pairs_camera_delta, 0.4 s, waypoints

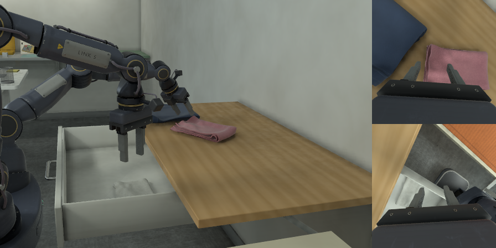R -138 76 985, -2 96 29, -56 22 -80, 50. L -6 -51 1638, 43 71 56, 76 6 -65, 68. Base. Camera 1354, 3 -96 -28

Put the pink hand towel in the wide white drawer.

R: position x=+2 y=+1 z=-5 rotation rx=+0.0 ry=-1.5 rz=-0.4 | L: position x=+11 y=+2 z=+11 rotation rx=+1.0 ry=+2.1 rz=-0.6 | base forward=+0 left=+0 turn_left=+0.0
